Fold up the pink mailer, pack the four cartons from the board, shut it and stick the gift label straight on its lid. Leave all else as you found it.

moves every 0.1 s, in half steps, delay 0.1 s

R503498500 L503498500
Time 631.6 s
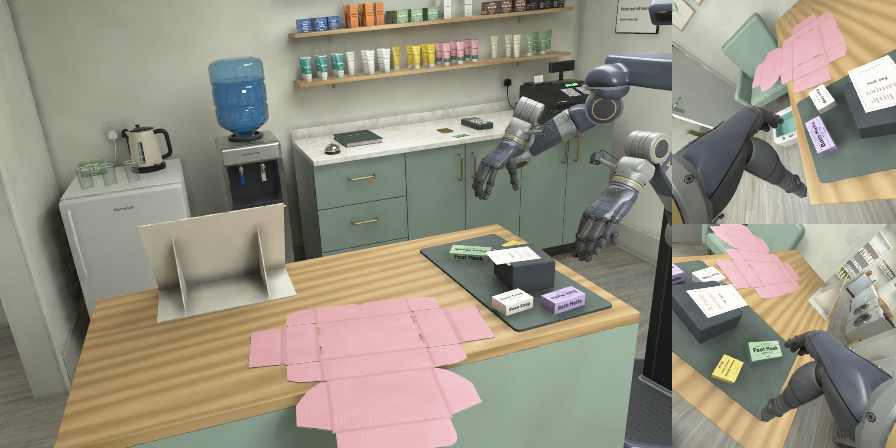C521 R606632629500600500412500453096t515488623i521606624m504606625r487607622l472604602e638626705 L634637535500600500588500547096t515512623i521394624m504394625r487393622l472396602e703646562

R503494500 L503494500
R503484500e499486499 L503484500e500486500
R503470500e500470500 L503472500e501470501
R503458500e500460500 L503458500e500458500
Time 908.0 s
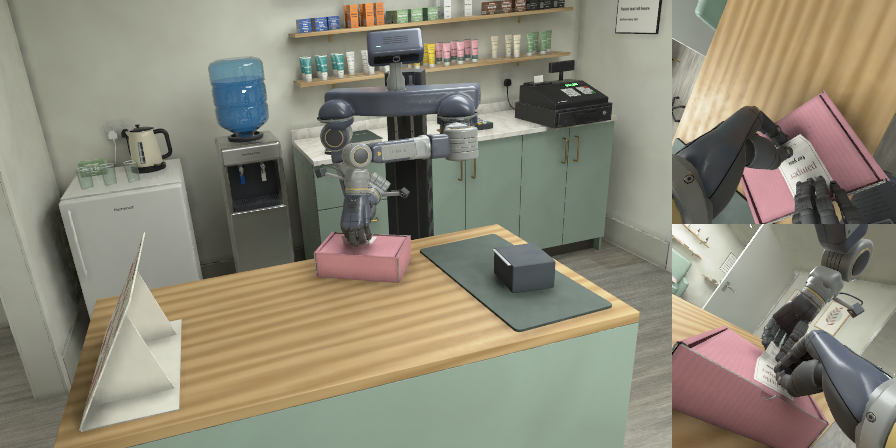C521 R506654625477571433477429433000t514541623i522550626m504549625r487551622l472553609e506679741 L500653609510591541526458587000t515458624i521449626m506448623r487453622l472451609e579596632

L500496497t500501500i500499500m500499500r500499500l500499500
Rt501506498i500497499m500498499 L500496497t500502500i501498500m501498500r500497500l500497500
Rt502518492i499490495m501495497 L499496499t500499499i501499500m500500499r500499500l500499500
Rt505531483i498483491m501491495 L497496497t501499499i500497501m500499500r500498500l500498500
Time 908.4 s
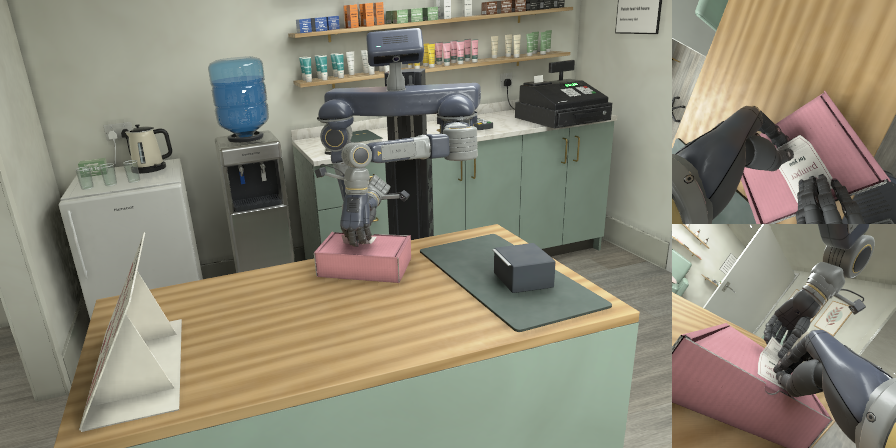C521 R506656625477570433477429433000t514543622i522550626m504550625r487551622l472553609e504679742 L500652609510591541526458587000t515462625i521450626m506447623r487451622l472449609e578596632

Rt505532481i498482490m501491495 L498496496t501502499i500493500m501496500r500496500l500496500
Rt503522488i498487494m500493497 L500496497t501511499i501482500m500486501r500484500l500484501
Rt503512493i502490496m500495498 L500498497t500505500i500487499m499492502r500492500l499492500
R500498503t501504497i501495499m499497499 L498498496t500510500i500480497m498487502r500487500l500491500
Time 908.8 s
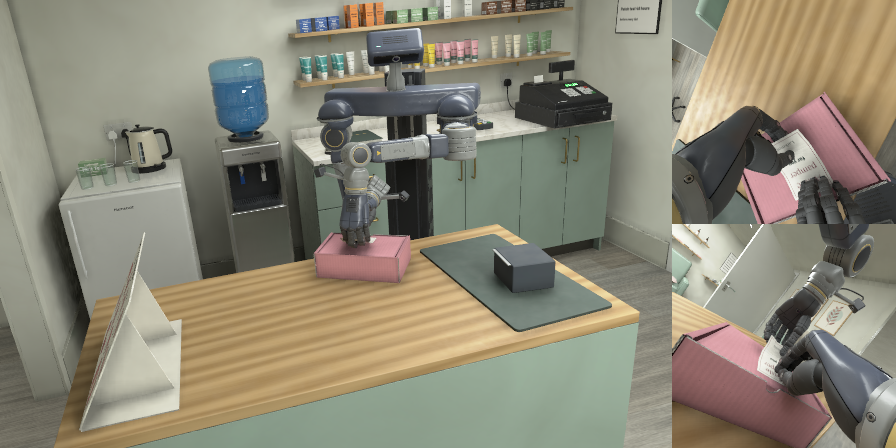C521 R506656625477571433477429433000t514548620i523549625m504550625r487551622l472553609e504679742 L500652607510591541526458587012t515467624i521441625m506438624r487442622l472440610e578596632

Rt499494501i498504502m500499500 L498498496t500504500i499486497m499493501l501493499
Rt499494501m499500500 L498498496500498500500t500508500i499484497m499490500r500490500l500491500
Rm500501500 L498498496t500506500i499488499m499493500r500493500l500491500
Rt500497501 L498496496t500506500i500498502m499491500r500494500l500492500
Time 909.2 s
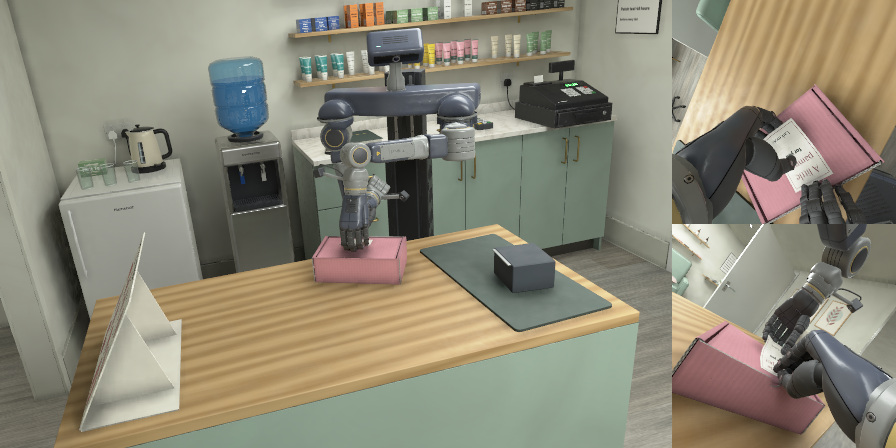C521 R506656625477571433477429433000t513544620i523551626m503550625r487551622l472553609e504679742 L499652606509591541525458587034t515474624i520422622m504428625r487432622l472431609e577596632

L498496496t500507501i501503504m500490500r500494500l501492500
Rm500499500 L498498496i501505503m500491500r500495500
L497498497t500506500i500501501m500496500r500495500l500495500
Rt501514495i499492497m501495498 L497498497497500500500t500503500m500502500
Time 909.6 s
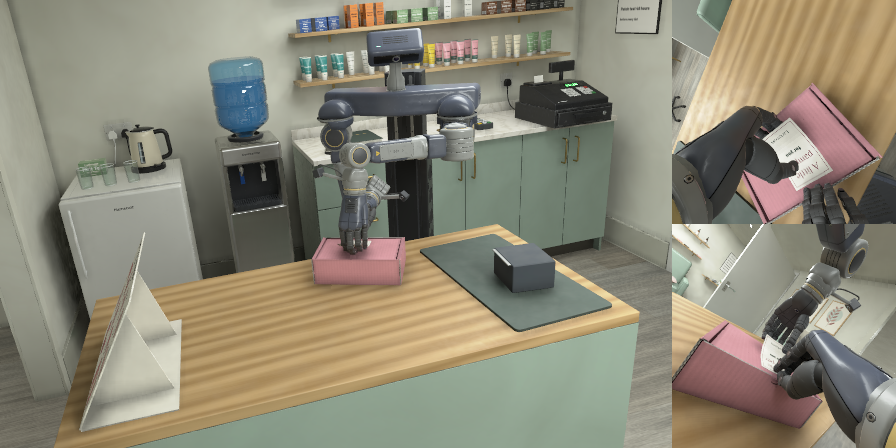C521 R506656625477571433477429433000t513542621i523551626m503550625r487551622l472553609e504679742 L499651605509591541525458587046t515482625i521423625m504417625r487424622l473422609e576596632

Rt503527486i498484492m501492495 L500496497493500505500i500499500m500505500
Rt504530483i498483491m501490495 L503496500482500511500
Rt504521489i501489495m501493496 L504496501472500516500m500503500
Rt505513494i505495498m503495498 L504496504468500517500e549486496
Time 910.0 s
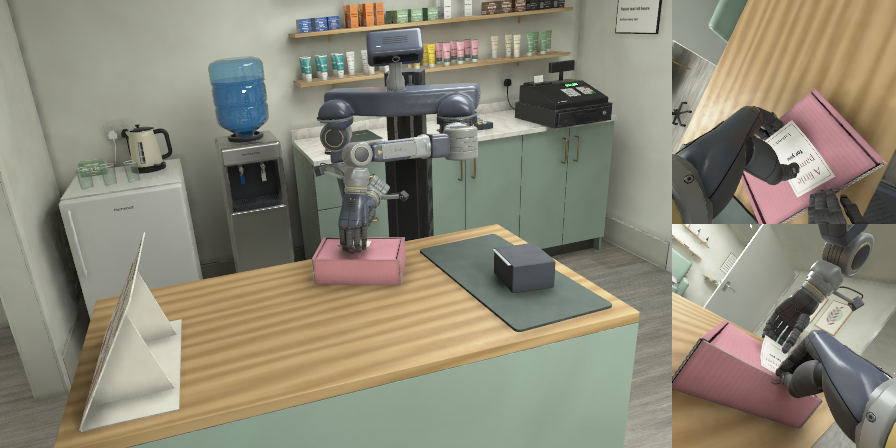C521 R506656625477571433477429433000t509546620i517547624m501550626r487551622l472553609e503679742 L498651603504595532527468591047t515484625i521422625m504421625r487422622l472420609e579596632

Rt503503498i504500501m502497499 L504498504467502519500
Rt499492502i500508503m502499500 L504500504467502519500
Rm501498499 L504500504468500517500
L503504506471500517500
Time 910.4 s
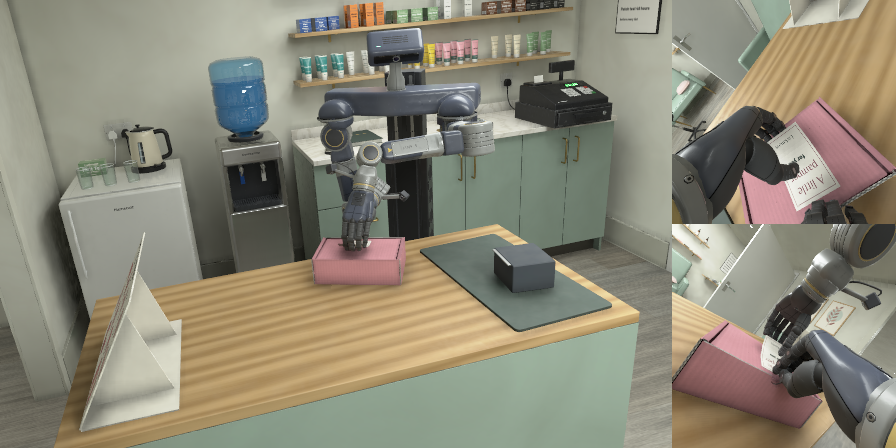C521 R506656625477571433477429433000t513546620i524548625m503551626r487551622l472553609e503679742 L499651603491599507530496595047t515484625i521422625m504422625r487422622l472420609e589594631

L505510507477500514500e521502500
Ri499500500 L503520508486500509500e511506499
Ri499499500 L502526507
Ri498498500 L497520492
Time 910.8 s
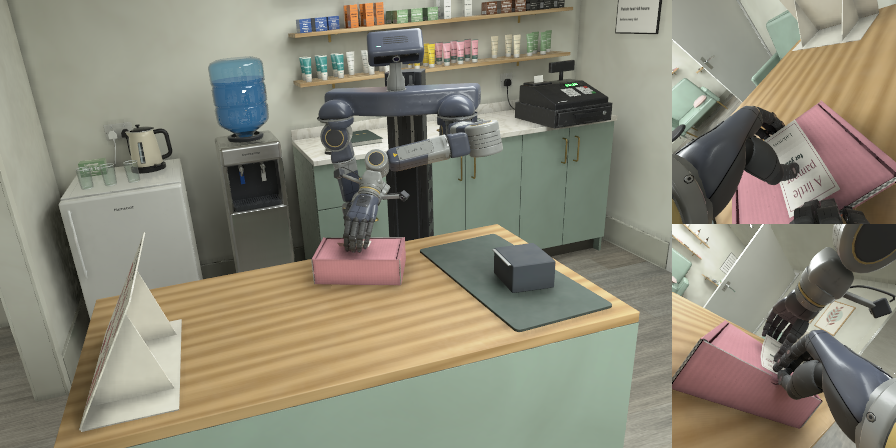C521 R506656625477571433477429433000t513544620i523552626m504550626r487551622l472553609e504679742 L499654603482598493530512595047t515484625i521422625m504422625r487422622l472420609e594594631

Ri499498499 L492512479
Ri499498499 L490512469
Rt498498501 L490512467499500499500t501496500i500501500
L495512476t501483498i500506499m500503499
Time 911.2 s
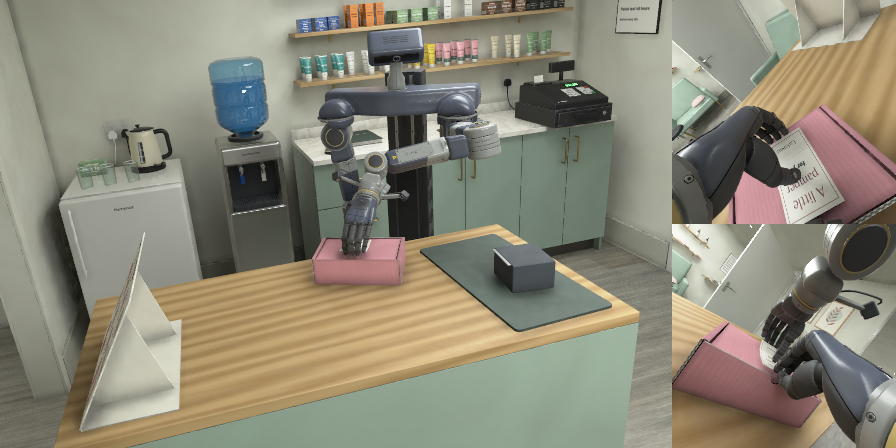C521 R506656626477570433478429433000t513543620i522551625m504550626r487551622l472553609e504679742 L497654599482598494530511595055t515493625i521422625m504422625r487422622l472420609e593596631

Lt502468495i500513498m500507498
Lt504453488i499519496m500510497
Rt499499500i499498499 Lt500501501i500494501m500497501
Lt498519504
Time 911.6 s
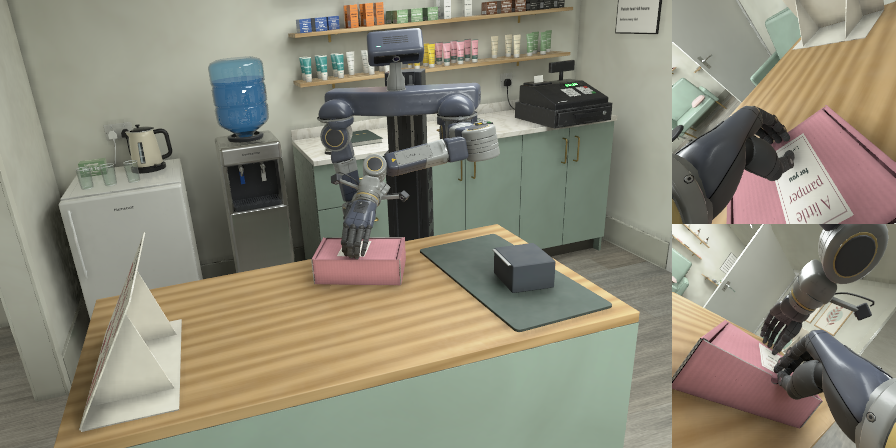C521 R506656625477571433477429433000t512543621i522550625m504550626r487551622l472553609e504679742 L497656597483598494530511595010t517459618i521437623m504430623r487422622l472420609e592597631

Lm500490503
L500506506t498520503
Ri500498500 Lt498518502m500499500
R496496504t499499501 Lt499519502
